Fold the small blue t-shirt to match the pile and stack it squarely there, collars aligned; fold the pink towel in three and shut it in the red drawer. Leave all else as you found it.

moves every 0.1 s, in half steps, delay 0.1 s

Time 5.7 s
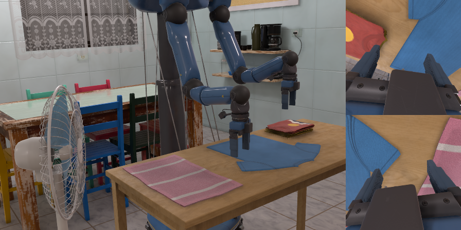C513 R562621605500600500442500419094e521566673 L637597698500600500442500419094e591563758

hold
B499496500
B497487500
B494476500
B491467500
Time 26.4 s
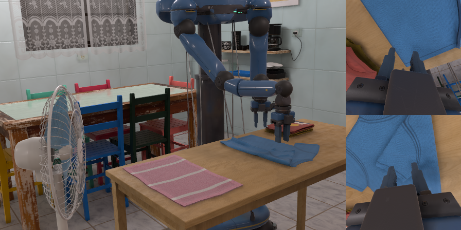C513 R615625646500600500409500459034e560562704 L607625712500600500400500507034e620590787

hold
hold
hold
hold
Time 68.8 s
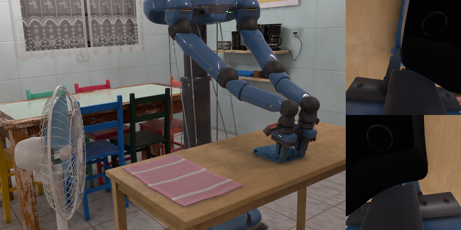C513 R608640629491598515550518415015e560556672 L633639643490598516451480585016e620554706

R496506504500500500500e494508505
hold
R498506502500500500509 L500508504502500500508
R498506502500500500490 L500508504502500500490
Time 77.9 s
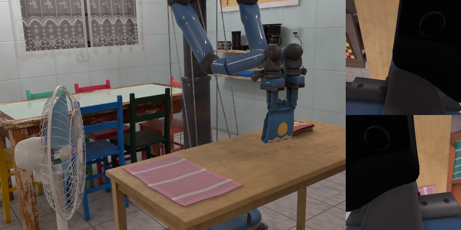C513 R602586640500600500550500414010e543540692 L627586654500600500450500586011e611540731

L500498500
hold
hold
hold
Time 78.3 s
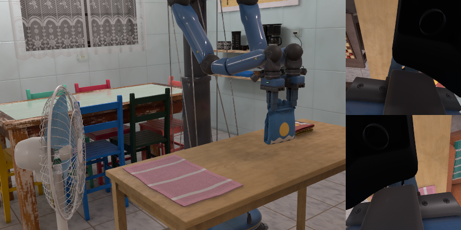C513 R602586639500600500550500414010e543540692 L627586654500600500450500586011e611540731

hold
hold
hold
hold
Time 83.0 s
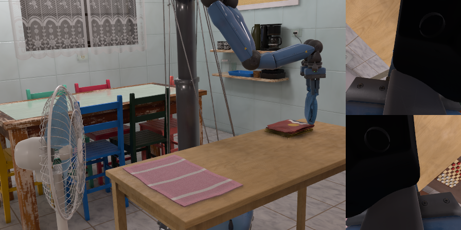C513 R677587720505600499599495489010e595539714 L680586749505600500401505511011e611545792

R519502540501476492500 L492502541501476494500
R518502538501474492500 L492502539501476494500
R518502538501474492500 L492502537501474494500
R516502538501476494500 L492502535501476494500
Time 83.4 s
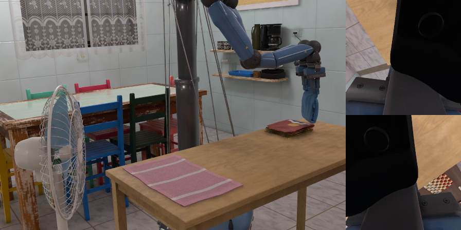C513 R681587728511599501599489508010e596538717 L679587758511599501401511492010e605548797

R515502541501476494500 L492504535501476492500
R517502540501474492500 L490504535501472492500
R517504540503472492500 L488506534503472492500
R517506540503470492500 L487508532503472492500
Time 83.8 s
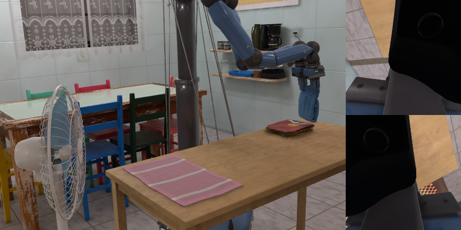C513 R685588738516599505594483529010e598537719 L677588766516599505406517471010e599550801

R514510539503470492500 L489508529503470492500
R512510539503472492500 L489510529503472494500
R512510535503476492500 L489512525505474493500
R511512531503478494500 L490512519503478494500
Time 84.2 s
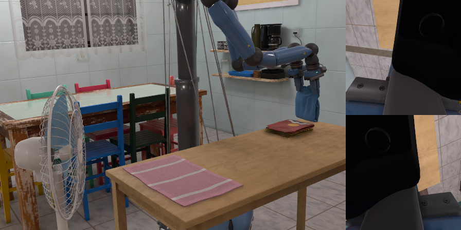C513 R688590746520598510586478546010e599536722 L674590772520597511414522455010e595551804

R509512525506482495500 L494512515503482494500
R506514517504488496500 L495514511504486496500
R503518510502492496500 L497518506504492498500
R501520506502494496500 L496522504502496498500
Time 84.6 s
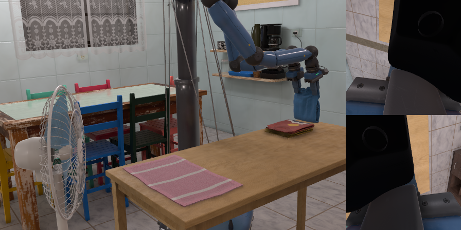C513 R690594751522596515579473555010e600535722 L673594775522596516421527445010e592552805

R498524504502496498500 L496524502502496498500
R500526504502496498500 L498526502502496498500
R500522502502498498500 L498522502
R500516500502498498500 L498516500500498498500
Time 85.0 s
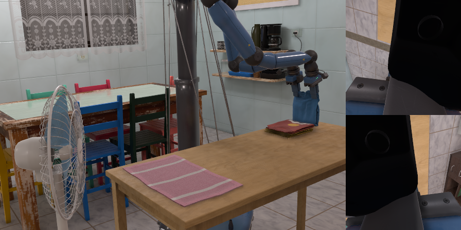C513 R690599752523596517577471557010e599535722 L673599775523596518423529444010e591552806

R494510497502498496500 L494510497502498496500
R487504491502500496500 L487504491504500496500
R480502484504500496500 L480502486504500496500
R474502481504500496500 L474500481502500496500
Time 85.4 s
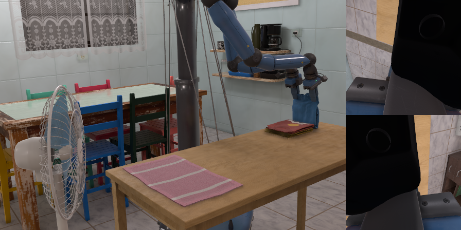C513 R688601751525595518576469557010e595538721 L671601774525595519424532444010e589552806

R472502479504500496500 L470502479502500496500
R472502479504500496500 L472502479504500496500
R474506481504500496500 L474506481505498493500
R476508483503500494500 L474510483503498494500
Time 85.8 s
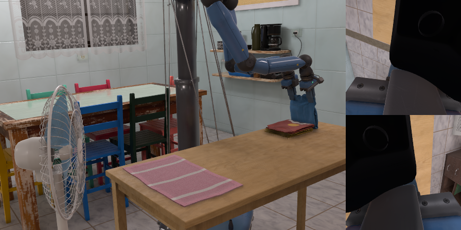C513 R682602746529593521575465555009e586543717 L665601769529593521425536445010e586552807

R476512483505500493500 L476512483503500494500
R474516481505498493500 L476514483505500493500
R476518481505498493500 L476516483505500493500
R476518483505500493500 L476518483505500493500
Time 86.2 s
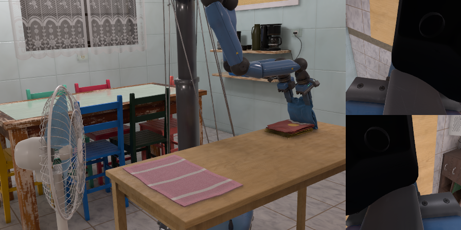C513 R676605742533591525573458554009e578547714 L659605765534591525427542446010e584553808

R476520483505500493500 L474520483505500493500
R474522483505500491500 L474522483505500493500
R474524481505500491500 L474526483505500493500
R476526481505500491500 L476526483505498493500
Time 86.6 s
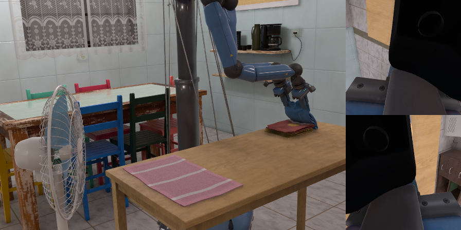C513 R671610738538588529571452552009e569550712 L653610761538588529429548448010e583553808

R476528483505500493500 L476526481503498494500
R476528483505500493500 L476526483503500494500
R478526482503500494500 L478526484503500494500
R478524484504500496500 L478526484504500496500
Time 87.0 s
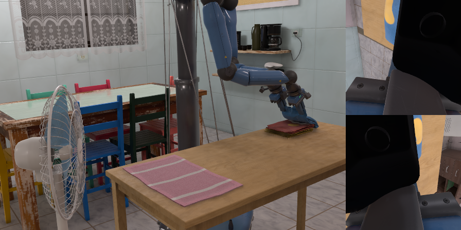C513 R666616734542585532568447551009e562551710 L649615758542585531432552449010e584553807

R480524486504500496500 L478524484504500496500
R480526486502500496500 L480524486504500496500
R480524484502500496500 L480524486504500496500
R480522484504500496500 L480522486
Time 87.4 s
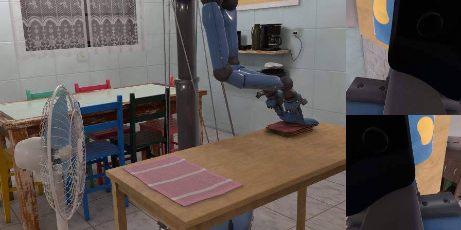C513 R661622730545583533567444549009e558552709 L644622754545582534434557451010e585552804

R483522488 L482522486502500498500
R483522488502500498500 L485522488502500498500
R489514493 L489514493
hold
